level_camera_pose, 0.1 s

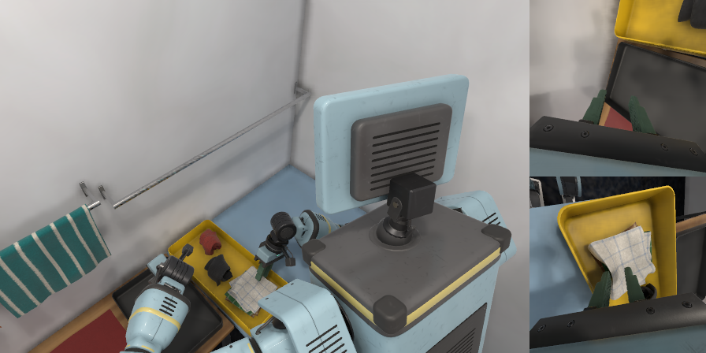R 13 1026 572, -31 90 -32, -63 -45 -64, 24. L -304 928 511, -46 79 41, 60 61 -52, 40. Base. Camera 1099, 2 70 72, 100 -2 0
R503757393469590468437455436024 L424732378454579541560561448040 B500500500

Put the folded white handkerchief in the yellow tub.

R504754394468589467438454437024
